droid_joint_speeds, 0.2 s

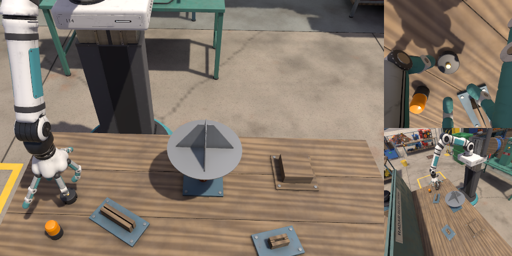R joints 4 61 89 0 29 -74, 622 -43 101, 0 0 -100, 34 94 0, 67, tips 0 -44 146, 113 -37 129, 23 32 146, -24 33 146, -113 -37 129. Torso joints 823. Base. Camera 1183 374 976, -67 0 -74, -1 100 1

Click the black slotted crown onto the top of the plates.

[0.01, 0.08, -0.06, 0.08, -0.02, 0.21, 0.56, 0.000, 0.008, 0.000, 0.000, 0.000, 0.000, 0.000, 0.000, 0.000, 0.000, 0.000, 0.000, 0.000, 0.000, 0.000, 0.000, 0.000, 0.000, 0.00]
